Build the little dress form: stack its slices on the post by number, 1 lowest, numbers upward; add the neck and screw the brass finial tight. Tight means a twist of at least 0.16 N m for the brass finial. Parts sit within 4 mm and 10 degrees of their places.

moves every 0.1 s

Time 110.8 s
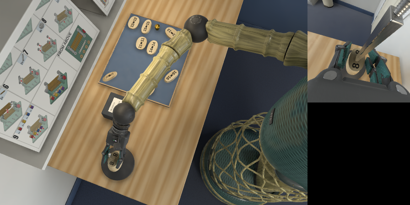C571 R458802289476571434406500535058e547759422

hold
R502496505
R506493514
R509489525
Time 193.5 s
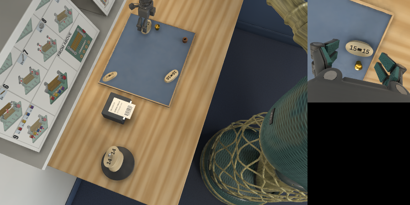C571 R491830479500600500536501593104e605736483

R501500500
hold
hold
hold
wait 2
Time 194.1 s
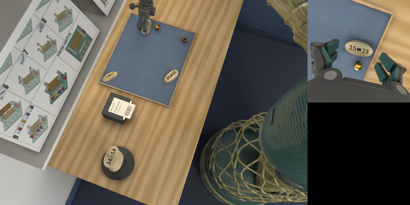C571 R491830479500600500536500593104e606736484

R499499499
hold
R500499499
hold
hold
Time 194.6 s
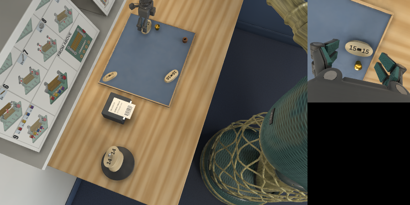C571 R491830479500600500536500593104e605736484

R501507499500499500500
R501514499
R501518500500499500500e498511498
R501517500
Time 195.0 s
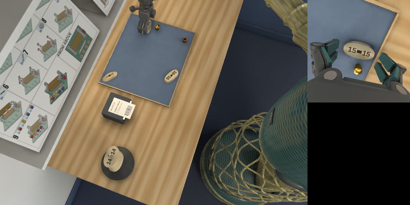C571 R491836479500600499535500594104e605738483

R501513500
R500506500
R500503499
R500502499
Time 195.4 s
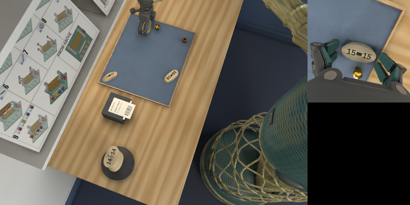C571 R491839479500600500535500594104e604740482

hold
hold
hold
R500499499500500500474
hold
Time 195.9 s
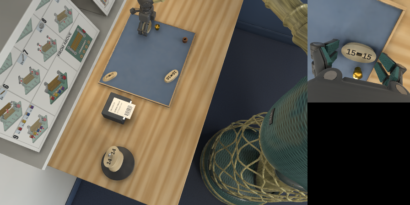C571 R491839479500600500535501594103e604740482

hold
hold
R501498499
R500488499
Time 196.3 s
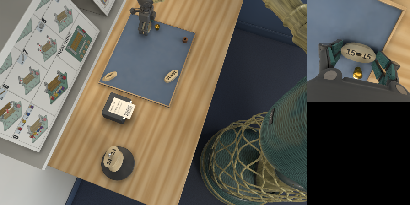C571 R491839479500600500535500594090e604740482

R500475496
R498465485
R497462472
R495468460e495491499
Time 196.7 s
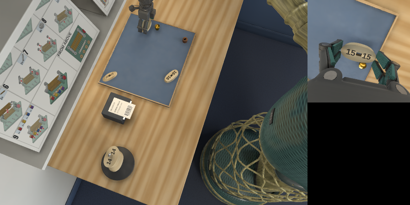C571 R491826473499600500535500594090e606734484

R494475452
R494480447
R494481447
R494480447
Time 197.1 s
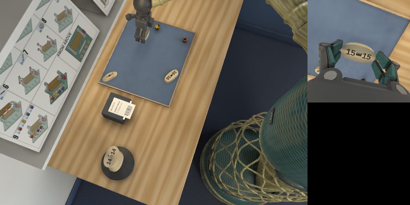C571 R488817452499600500535500594090e601731482

R494481447e483496492
R494480446e480497490
R494481447e479496489
R494480448
